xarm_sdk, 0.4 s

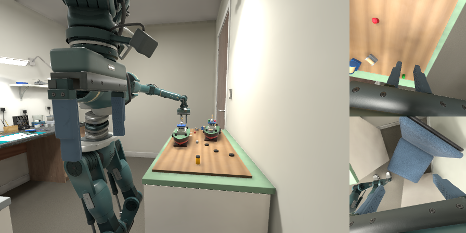R 355 -579 264, 0 0 -100, 0 -100 0, 110. L 405 585 97, 0 16 -99, -100 1 0, 28. Base. Camera 502 -806 330, -13 98 -13, 99 13 0
right.set_servo_cartesian([355.3, -579.5, 264.2, 180.0, -0.1, 0.1])
right.set_gripper_position(850)
left.set_servo_cartesian([405.4, 585.1, 96.6, 180.0, 9.2, -90.7])
left.set_gripper_position(216)
base.move(0.0, 0.0, 0.0)

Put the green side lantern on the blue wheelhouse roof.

right.set_servo_cartesian([355.5, -579.4, 264.1, 180.0, -0.1, 0.1])
left.set_servo_cartesian([403.1, 672.2, 64.0, 180.2, 11.6, -90.7])
